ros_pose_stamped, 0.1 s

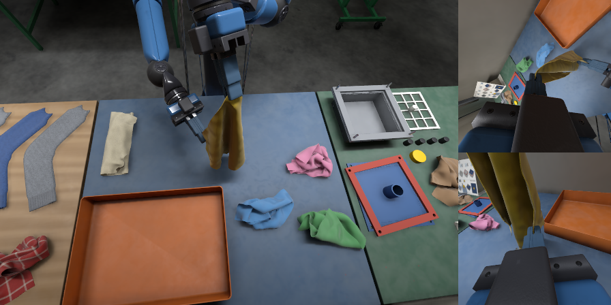R 467 -35 165, 76 58 -30, 62 -79 4, 2. L 482 33 392, 57 29 -77, -60 -49 -63, 2. Base. Camera 738 10 704, -39 5 -92, 0 100 6
right_pose: {position: {x: 0.4670, y: -0.0345, z: 0.1650}, orientation: {x: -0.760, y: -0.273, z: -0.562, w: 0.179}}
right_gripper: {position: 0.0019}
left_pose: {position: {x: 0.4824, y: 0.0334, z: 0.3921}, orientation: {x: -0.840, y: 0.421, z: -0.202, w: 0.276}}
left_gripper: {position: 0.0019}
base: {forward: 0.0000, left: 0.0000, turn_left: 0.000}

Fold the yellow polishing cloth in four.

right_pose: {position: {x: 0.4629, y: -0.0435, z: 0.1774}, orientation: {x: -0.765, y: -0.307, z: -0.543, w: 0.160}}
right_gripper: {position: 0.0000}
left_pose: {position: {x: 0.4772, y: 0.0423, z: 0.3949}, orientation: {x: -0.832, y: 0.443, z: -0.206, w: 0.262}}
left_gripper: {position: 0.0004}
